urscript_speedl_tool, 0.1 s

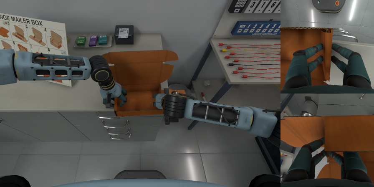R 101 560 340, -4 80 60, -100 -1 -5, 0, tips 18 -5 131, 19 8 131, -19 8 130, -19 -4 130. L -106 550 319, 13 99 1, -99 13 -7, 17, tips 19 17 129, 19 -16 129, -19 -17 129, -19 16 129. Base. Head 0 56. Camera 1484, 0 83 55, 100 0 0

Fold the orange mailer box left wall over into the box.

speedl(in_tool([0.000, 0.000, 0.000, 0.00, 0.00, 0.00]), a=5) # right
rq_move(255) # right
set_thumb([0.000, 0.000, 0.000]) # right
set_index([0.000, 0.000, 0.000]) # right
set_middle([0.000, 0.000, 0.000]) # right
set_ring([0.000, 0.000, 0.000]) # right
speedl(in_tool([0.010, -0.006, -0.007, 0.15, -0.01, -0.07]), a=5) # left
rq_move(251) # left
set_thumb([0.000, 0.000, 0.000]) # left
set_index([0.000, 0.019, -0.010]) # left
set_middle([0.000, 0.018, -0.010]) # left
set_ring([0.000, -0.014, -0.012]) # left
set_base([0.000, 0.000, 0.00])
set_head([0.00, 0.00])
